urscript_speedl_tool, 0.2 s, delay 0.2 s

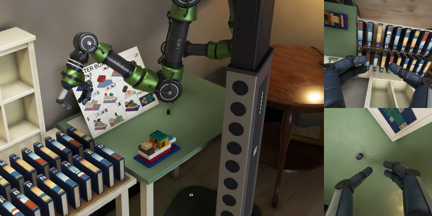R 54 1168 2045, -1 100 4, -17 -4 99, 24, tips 0 -21 145, 12 20 147, -12 20 147. L -303 900 1508, 1 100 -1, -65 0 -76, 42, tips 0 30 130, 12 -29 130, -12 -29 130. Base. Camera 1967, 0 51 86, 100 -1 0

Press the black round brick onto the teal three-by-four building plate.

speedl(in_tool([0.008, -0.036, 0.033, 0.02, -0.02, 0.17]), a=5) # right
rq_move(206) # right
set_thumb([0.000, 0.000, 0.000]) # right
set_index([0.000, 0.000, 0.000]) # right
set_middle([0.000, 0.000, 0.000]) # right
speedl(in_tool([-0.016, 0.163, -0.085, 0.00, 0.00, 0.08]), a=5) # left
rq_move(170) # left
set_thumb([0.000, 0.000, 0.000]) # left
set_index([0.000, 0.000, 0.000]) # left
set_middle([0.000, 0.000, 0.000]) # left
set_base([0.000, 0.000, 0.00])
